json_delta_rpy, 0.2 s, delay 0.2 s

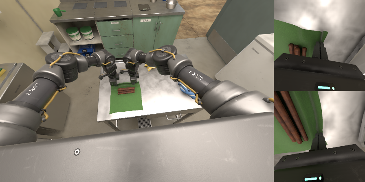R 588 -35 853, 1 0 -100, 100 -1 1, 2. L 590 116 853, 0 0 -100, 100 -1 0, 2. Base. Head -7 60. Camera 115 -8 1536, 49 -6 -87, -12 -99 0

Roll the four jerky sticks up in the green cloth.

{"right": {"position": {"x": -2.1, "y": 0.0, "z": 9.0}, "rotation": {"roll": 0.0, "pitch": -3.8, "yaw": 0.0}, "grip": 0.01}, "left": {"position": {"x": -2.1, "y": -0.4, "z": 8.0}, "rotation": {"roll": -0.2, "pitch": -3.6, "yaw": 0.0}, "grip": 0.01}}
